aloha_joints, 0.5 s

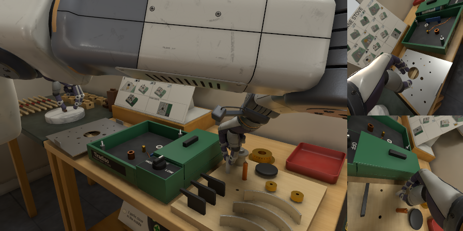R joints 49 83 -72 102 104 -37 -39, 472 -395 845, 0 0 -100, 72 69 0, 1, tips 15 34 124, 16 57 126, 6 43 74, -10 40 66, -21 39 59. L joints 94 64 -108 119 81 -40 6, 485 185 932, 0 0 -100, -63 78 0, 24, tips 15 -27 124, 24 -66 125, 7 -67 125, -10 -40 66, -21 -39 59. Torso joints 693. Base. Camera -119 -509 1186, 85 40 -34, 41 -91 -3
[1.647, 1.113, -1.881, 2.073, 1.417, -0.695, 0.109, 0.25, 0.015, -0.027, 0.124, 0.024, -0.066, 0.125, 0.007, -0.067, 0.125, -0.010, -0.040, 0.066, -0.021, -0.039, 0.059, 0.860, 1.444, -1.257, 1.772, 1.818, -0.650, -0.683, 0.01, 0.015, 0.034, 0.124, 0.016, 0.057, 0.126, 0.006, 0.043, 0.074, -0.010, 0.040, 0.066, -0.021, 0.039, 0.059, 0.693, 0.000, 0.000, 0.000]

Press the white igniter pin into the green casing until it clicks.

[1.647, 1.114, -1.881, 2.074, 1.416, -0.694, 0.109, 0.25, 0.015, -0.027, 0.125, 0.024, -0.066, 0.126, 0.007, -0.067, 0.125, -0.010, -0.040, 0.066, -0.021, -0.039, 0.059, 0.876, 1.459, -1.243, 1.791, 1.816, -0.677, -0.665, 0.00, 0.016, 0.049, 0.120, 0.018, 0.044, 0.120, 0.006, 0.043, 0.069, -0.010, 0.040, 0.060, -0.021, 0.040, 0.054, 0.693, 0.000, 0.000, 0.000]
